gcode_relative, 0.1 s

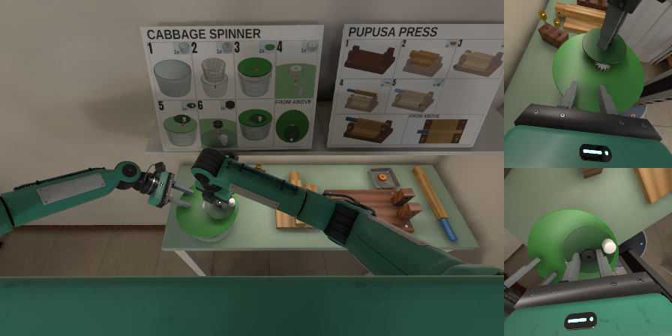R 469 110 1031, 2 0 -100, -45 -89 -1, 32. L 496 223 1004, -1 -75 -66, -100 1 0, 40. Base. Head 0 54. Camera 127 2 1703, 58 0 -81, 0 -100 0

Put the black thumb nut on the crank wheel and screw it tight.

T1 G91 G1 X-0.1 Y0.1 Z-0.3 A-0.3 B0.2 C12.3 S32.2
